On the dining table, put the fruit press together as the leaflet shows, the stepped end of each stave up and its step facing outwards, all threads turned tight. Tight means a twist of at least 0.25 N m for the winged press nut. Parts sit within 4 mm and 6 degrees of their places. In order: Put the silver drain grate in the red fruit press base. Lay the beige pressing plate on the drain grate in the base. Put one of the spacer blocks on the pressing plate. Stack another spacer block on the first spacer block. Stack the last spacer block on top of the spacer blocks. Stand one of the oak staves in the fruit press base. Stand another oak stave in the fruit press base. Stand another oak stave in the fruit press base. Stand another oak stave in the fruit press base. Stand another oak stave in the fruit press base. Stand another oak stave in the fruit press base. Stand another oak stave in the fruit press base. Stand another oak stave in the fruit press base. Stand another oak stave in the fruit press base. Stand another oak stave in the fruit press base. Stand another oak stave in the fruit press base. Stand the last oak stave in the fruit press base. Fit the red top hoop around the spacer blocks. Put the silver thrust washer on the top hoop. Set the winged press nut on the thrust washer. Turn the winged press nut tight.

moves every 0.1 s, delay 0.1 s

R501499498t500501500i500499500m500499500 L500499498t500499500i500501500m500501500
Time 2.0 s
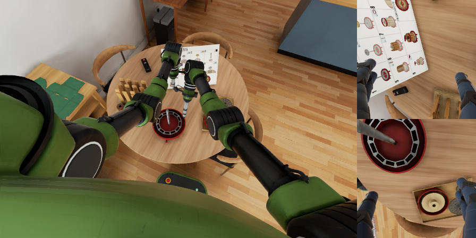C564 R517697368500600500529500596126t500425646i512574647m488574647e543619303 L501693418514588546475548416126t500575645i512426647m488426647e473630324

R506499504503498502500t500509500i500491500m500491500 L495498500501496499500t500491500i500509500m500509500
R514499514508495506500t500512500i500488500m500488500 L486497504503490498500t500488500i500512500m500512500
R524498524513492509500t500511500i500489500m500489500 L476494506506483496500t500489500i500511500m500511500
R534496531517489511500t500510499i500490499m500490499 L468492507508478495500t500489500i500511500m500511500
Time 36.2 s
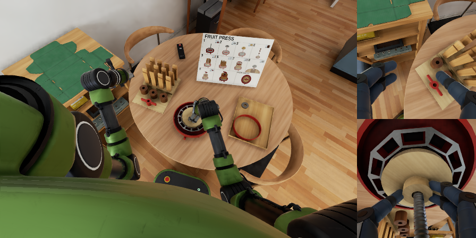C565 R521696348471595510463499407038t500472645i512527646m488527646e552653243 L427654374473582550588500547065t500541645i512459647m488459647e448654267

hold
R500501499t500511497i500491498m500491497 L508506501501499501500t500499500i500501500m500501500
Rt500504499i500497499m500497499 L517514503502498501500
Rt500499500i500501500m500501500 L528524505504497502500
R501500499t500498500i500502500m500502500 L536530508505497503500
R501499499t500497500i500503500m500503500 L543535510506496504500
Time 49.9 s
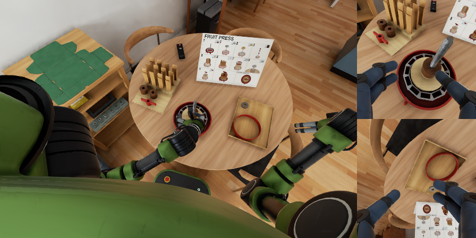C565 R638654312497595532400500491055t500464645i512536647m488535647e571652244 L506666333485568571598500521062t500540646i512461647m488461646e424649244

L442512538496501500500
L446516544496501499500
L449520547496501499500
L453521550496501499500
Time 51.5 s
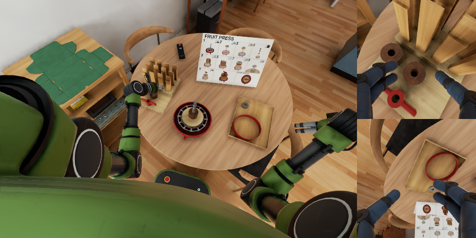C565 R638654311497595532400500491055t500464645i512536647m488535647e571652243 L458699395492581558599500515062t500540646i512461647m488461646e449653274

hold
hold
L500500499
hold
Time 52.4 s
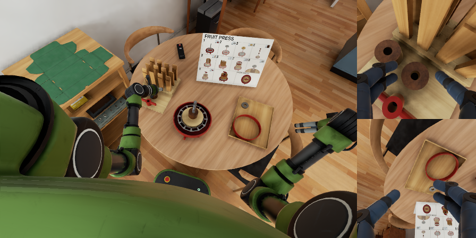C565 R638654311497595532400500491055t500464645i512536647m488535647e571652243 L458705395491581558599500515062t500540646i512461647m488461646e449653274

L500515499
L500515499
L500515499
L500514499
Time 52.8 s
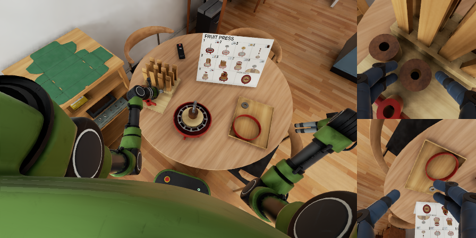C565 R638654311497595532400500491055t500464645i512536647m488535647e571652243 L458710395491581558599501515062t500540646i512461647m488461646e449653274

L499509499
L499504499
hold
hold
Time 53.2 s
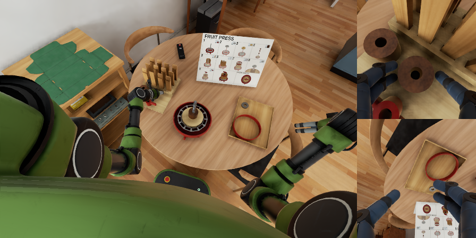C565 R638654311497595532400500491055t500464645i512536647m488535647e571652243 L458713395491581558599501515062t500540646i512461647m488461646e449653275

hold
Lt500496500i500504500m500504500
L500500500t500488500i500512500m500512500
Lt500496499i500503500m500503500
Lt500498500i500502500m500502500
Lt500499500i500502500
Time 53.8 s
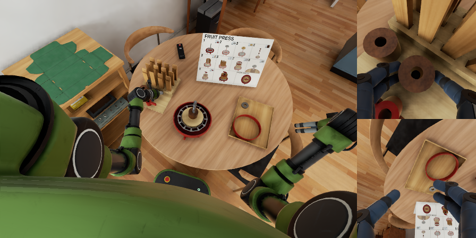C565 R638654311497595532400500491055t500464645i512536647m488535647e571652243 L458713395491581558599501515049t500533646i512468647m488467646e449653275

Lt500491499i500507499m500506499
Lt500485497i500511498m500511498
Lt500483495i500513497m500514497
hold
Lt500484496i500514497m500515498
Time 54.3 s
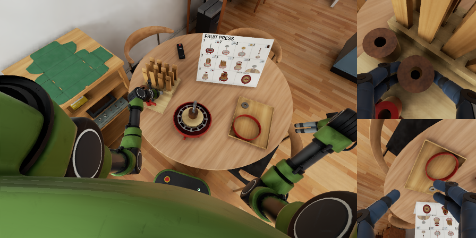C565 R638654311497595532400500491055t500464645i512536647m488535647e571652243 L458713395491581558599501515044t500530645i512469646m488468646e449653275

Lt500485496m500515497
hold
L499496499
L500488499
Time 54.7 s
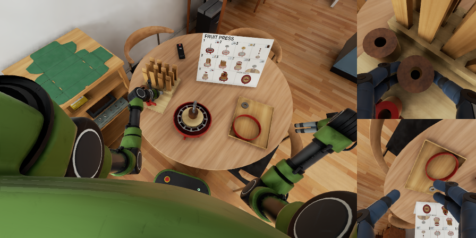C565 R638654311497595532400500491055t500464645i512536647m488535647e571652243 L458713395491581558599501515044t500530645i512469646m488468646e449653275

L500476499500501500500
L501465498500503500500
L505454495500506500500
L511446489500510500500
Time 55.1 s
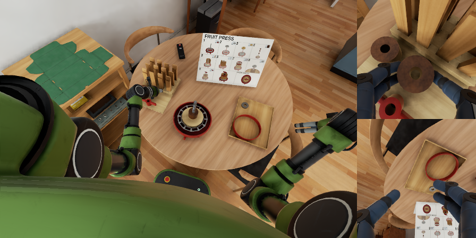C565 R638654311497595532400500491055t500464645i512536647m488535647e571652243 L458705395492581558599501513044t500530645i512469646m488468646e449653274

L519442483500513500500
L526441477500514500500
L533444473500515500500
L537446470500515500500
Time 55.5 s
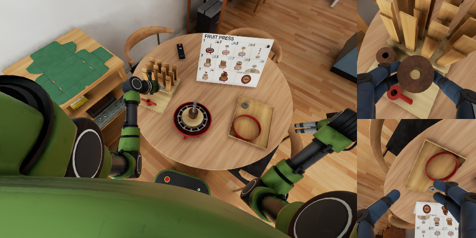C565 R638654311497595532400500491055t500464645i512536647m488535647e571652243 L466684388501581559600501497044t500530645i512469646m488468646e450653271

L540450467500516500500
L542452465499516499500
L543455464499516499500
L545457463499516499500
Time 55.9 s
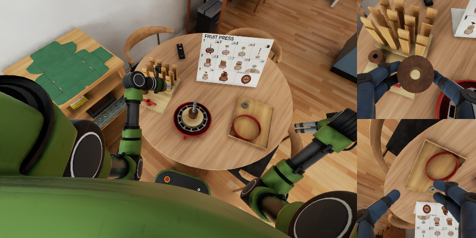C565 R638654311497595532400500491055t500464645i512536647m488535647e571652243 L480667377512581558598501479044t500530645i512469646m488468646e451654269

L546459463500516500500
L547461462500516500500
L549463461500516499500
L550465460499516499500
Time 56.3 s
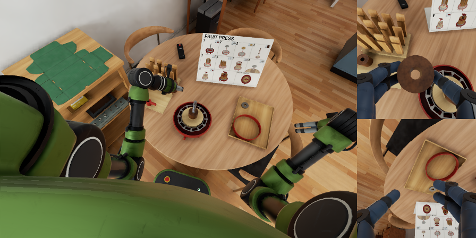C565 R638654311497595532400500491055t500464645i512536647m488535647e571652243 L496654365521581555593501462044t500530645i512469646m488468646e452654269

L549469460499516499500
L548474461499515499500
L543483464500513499500
L538493469500512499500
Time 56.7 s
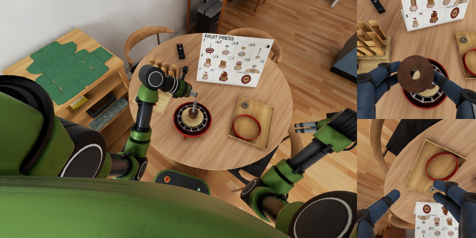C565 R638654311497595532400500491055t500464645i512536647m488535647e571652243 L512645352531581550585500447044t500530645i512469646m488468646e454653271

L527504477500509499500
L515514487
L505516494
L501511498500501500500
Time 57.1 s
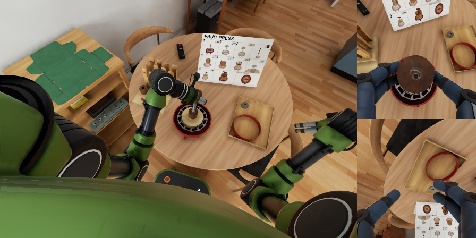C565 R638654311497595532400500491055t500464645i512536647m488535647e571652243 L519648347535581548581500441044t500530645i512469646m488468646e454654268

hold
hold
hold
L499502499499500501500
L499504499498500502500
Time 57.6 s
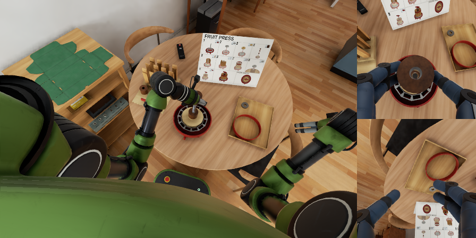C565 R638654311497595532400500491055t500464645i512536647m488535647e571652243 L520650346535581547580500441044t500530645i512469646m488468646e454654268

L499507499498500503500
L499507499
L499508499
L499509499
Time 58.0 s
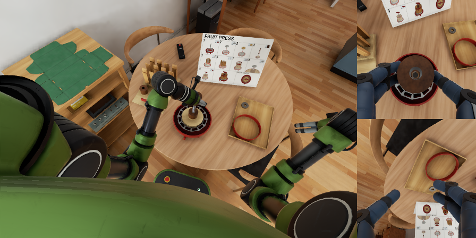C565 R638654311497595532400500491055t500464645i512536647m488535647e571652243 L520652346532583546580501441044t500530645i512469646m488468646e454654268

L499514499
L499519499
L499525499
L499529499
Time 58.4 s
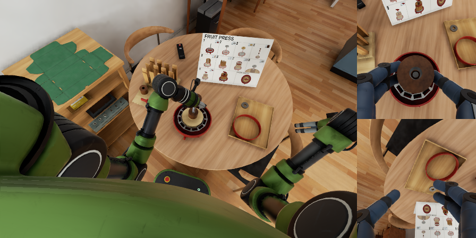C565 R638654311497595532400500491055t500464645i512536647m488535647e571652243 L520657346532583546580501441044t500530645i512469646m488468646e452654265

L499532499
L499533499500500500500
L499533499
L499532499
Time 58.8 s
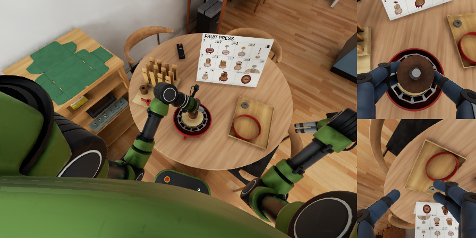C565 R638654311497595532400500491055t500464645i512536647m488535647e571652243 L520668346532583546580501441044t500530645i512469646m488468646e450654260

L499527499
L499521499
L499514499
L499510499
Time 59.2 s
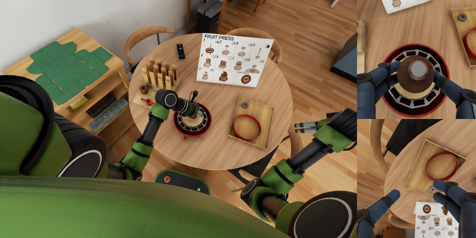C565 R638654311497595532400500491055t500464645i512536647m488535647e571652243 L520677346532583546580501441044t500530645i512469646m488468646e448654258

hold
hold
hold
Lt500489498i500511498m500511498
L499501499t500496499i500504499m500504499
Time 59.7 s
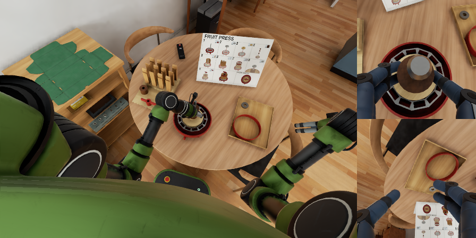C565 R638654311497595532400500491055t500464645i512536647m488535647e571652243 L520679346532583546580502441044t500530645i512469646m488468646e448654258

Lt500501500i500499500m500499500
L499500499t500502500i500498500m500498500
L500499499t500503500i500497500m500497500
L499497499t500504500i500496500m500496500
L497492496t500508500i500493500m500493500
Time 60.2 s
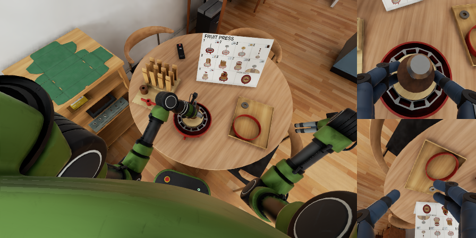C565 R638654311497595532400500491055t500464645i512536647m488535647e571652243 L520679346532583546580501441051t500534645i512466646m488465646e448654257

L493486491i500495500m500496500
L487478485500499500500
L480474482500498500500
L465478487500495500500i500499500
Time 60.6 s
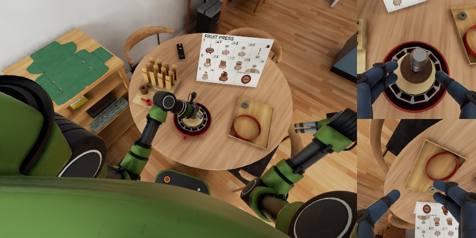C565 R638654311497595532400500491055t500464645i512536647m488535647e571652243 L516673342532583546581501441062t500540645i512461646m488461646e447654254

L451486496500492499500
L440496507500489499500
L437503515501488500500
L438507523501487500500
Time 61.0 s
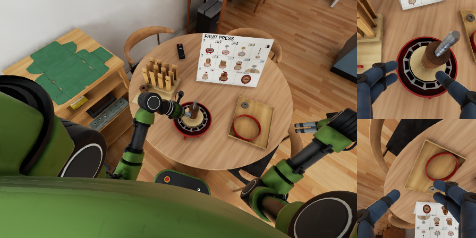C565 R638654311497595532400500491055t500464645i512536647m488535647e571652244 L499670344528583549587501450062t500540645i512461646m488461646e446653247

L439511527501487500500
L441513532500487500500
L443514536501487500500
L446515539501487500500
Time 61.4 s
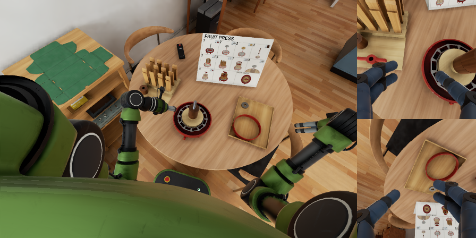C565 R638654312497595532400500491055t500464645i512536647m488535647e571652244 L479674354521582553593500463062t500540645i512461646m488461646e450653248

L449516542501487501500
L451517544501487501500
L454518547501487501500
L457519549501487500500
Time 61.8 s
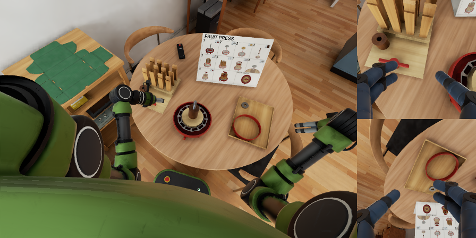C565 R638654311497595532400500491055t500464645i512536647m488535647e571652243 L464679366514582556597500475062t500540645i512461646m488461646e451654255

L460520551501487500500
L463521552501487500500
L466522553501488500500
L470524552501488500500
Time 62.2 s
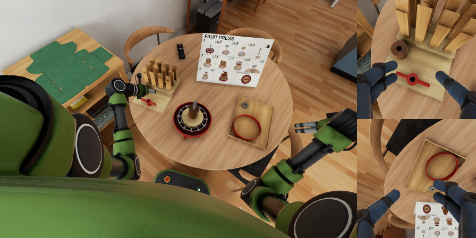C565 R638654311497595532400500491055t500464645i512536647m488535647e571652243 L449687386505581558600500491062t500540645i512461646m488461646e448653271

L475524550501489500500
L481526543501490500500
L486526535501491500500
L492526521
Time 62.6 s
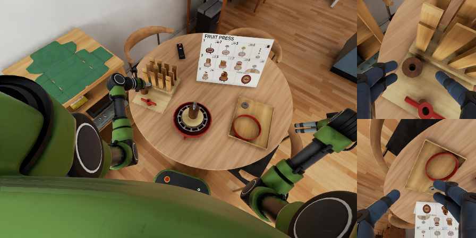C565 R638654311497595532400500491055t500464645i512536647m488535647e571652243 L442694400499581558600499502062t500540645i512461646m488461646e445652281

L497524510500496501500
L500517502
hold
hold
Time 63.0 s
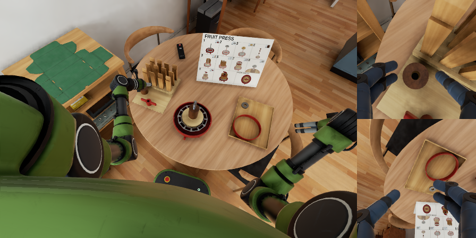C565 R638654311497595532400500491055t500464645i512536647m488535647e571652243 L441702404496581558600500506062t500540645i512461646m488461646e444650286

hold
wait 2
L500504499
L500509499501500500500
L500514499
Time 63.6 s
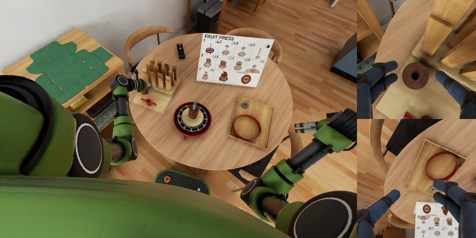C565 R638654311497595532400500491055t500464645i512536647m488535647e571652243 L441703404496581558600500506062t500540645i512461646m488461646e444650286

L500515499
L500516499
L500515499
L500515499
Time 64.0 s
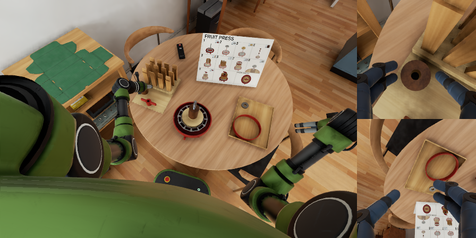C565 R638654311497595532400500491055t500464645i512536647m488535647e571652243 L441708404496581559600500506062t500540645i512461646m488461646e444650286

L500513499
L500509499
hold
hold
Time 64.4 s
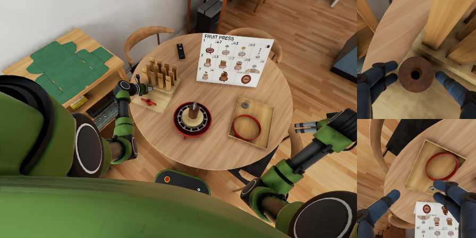C565 R638654311497595532400500491055t500464645i512536647m488535647e571652243 L441712404496581559600500506062t500540645i512461646m488461646e444650287

hold
L500500499500500499500t500496500i500504500m500504500
Lt500488500i500512500m500512500
Lt500495500i500504500m500504500
Lt500495500i500504500m500504500
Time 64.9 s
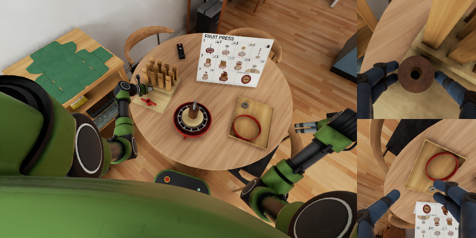C565 R638654311497595532400500491055t500464645i512536647m488535647e571652243 L441713404497581559600500506054t500536645i512465647m488465646e444650287

Lt500492498i500506499m500506499
Lt500485497i500511498m500511498
Lm500511498
Lt500484496i500513497m500514497
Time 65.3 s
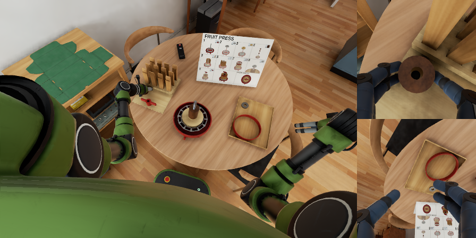C565 R638654311497595532400500491055t500464645i512536647m488535647e571652243 L441713404497581559600499506045t500530645i512469646m488468646e444650287

Lm500515497
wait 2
L499492500
L500482499
L502470498500502500500
L507461494500504500500
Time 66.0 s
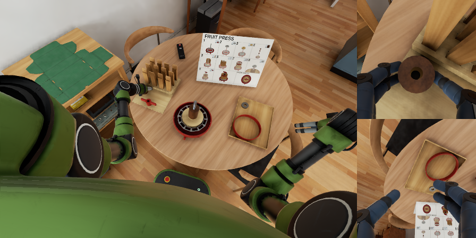C565 R638654311497595532400500491055t500464645i512536647m488535647e571652243 L441710404497581559600499506044t500530645i512469646m488468646e444650286

L516455487500506500500
L527451479500509500500
L536451472500511500500
L542452468500512500500
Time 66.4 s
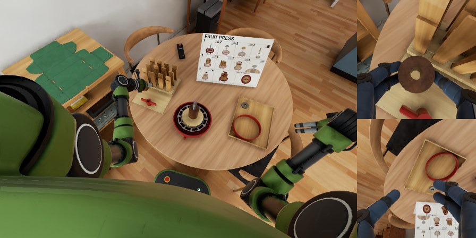C565 R638654311497595532400500491055t500464645i512536647m488535647e571652243 L447695399501581559600499499044t500530645i512469646m488468646e446652281

L544455466500512500500
L546456466500512500500
L546458465500513500500
L547459464500513500500
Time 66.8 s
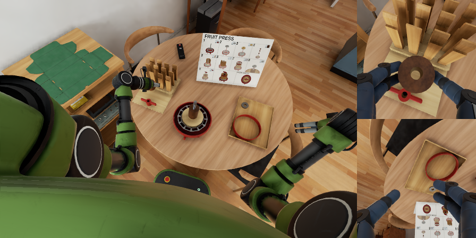C565 R638654311497595532400500491055t500464645i512536647m488535647e571652243 L462680388509581558599500485044t500530645i512469646m488468646e449653274

L548460464500513500500
L548460464500513499500
L549461464499513499500
L549462463499513499500
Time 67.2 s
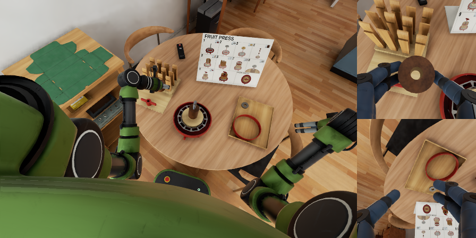C565 R638654311497595532400500491055t500464645i512536647m488535647e571652243 L478666376517581557596500471044t500530645i512469646m488468646e450654270

L550464463499512500500
L550465462500512500500
L551466462500513500500
L551467462500513499500
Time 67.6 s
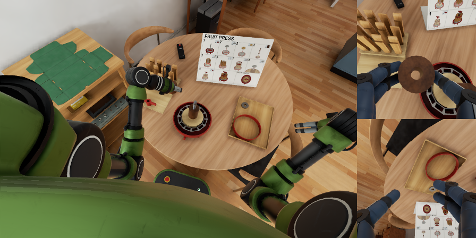C565 R638654311497595532400500491055t500464645i512536647m488535647e571652243 L493656366523581554592500460044t500530645i512469646m488468646e451654269

L550471463500513499500
L548476465500511499500
L542487469500510499500
L534498475500509499500
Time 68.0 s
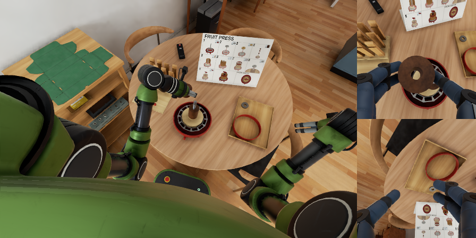C565 R638654311497595532400500491055t500464645i512536647m488535647e571652243 L512645352531581550584501446044t500530645i512469646m488468646e454653271

L521509483
L510515491
L502513497
hold
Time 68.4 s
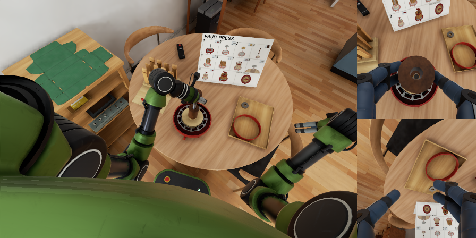C565 R638654311497595532400500491055t500464645i512536647m488535647e571652243 L519648347535581548581500441044t500530645i512469646m488468646e454654268

hold
hold
hold
L499502499
L499505498499500501500
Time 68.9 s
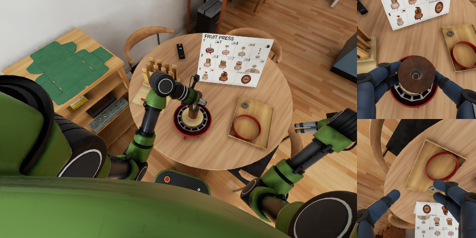C565 R638654311497595532400500491055t500464645i512536647m488535647e571652243 L519649347535581548581500441044t500530645i512469646m488468646e453654268

L500508498
L500508498
L500509499
L499510499
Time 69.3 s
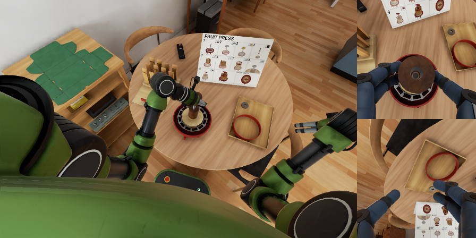C565 R638654311497595532400500491055t500464645i512536647m488535647e571652243 L520652347534581547581500441044t500530645i512469646m488468646e453654267

L499516499
L499522499
L499527499
L499530499
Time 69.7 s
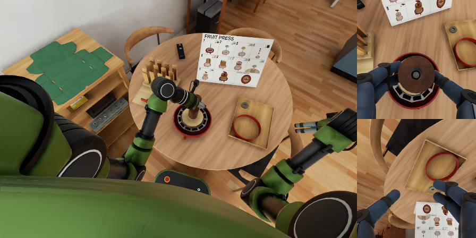C565 R638654311497595532400500491055t500464645i512536647m488535647e571652243 L520658347534582547581500441044t500530645i512469646m488468646e452654264

L499528499
L499523499
L499515499
L499510499
